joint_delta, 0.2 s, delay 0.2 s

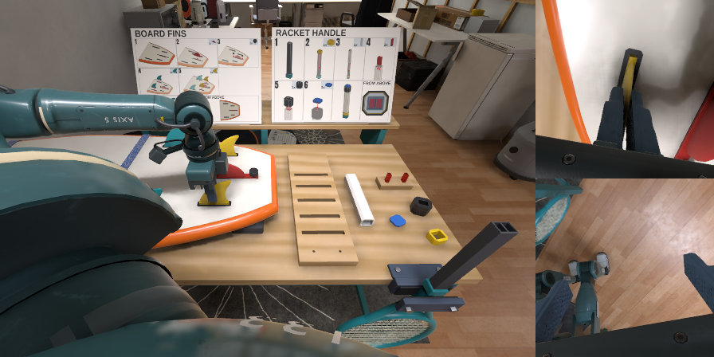R joints -21 124 28 90 122 -92 16, 424 -416 327, 0 0 -100, 0 -100 0, 110. L joints 58 95 -67 128 -94 81 -17, 305 391 102, 0 0 -100, 77 63 0, 5. Torso joints 373. Base. Head 39 43. Camera 94 52 507, 57 46 -68, 63 -78 0

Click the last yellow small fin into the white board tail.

R499501501499501500500500 L488497489495486483500495 B500500500
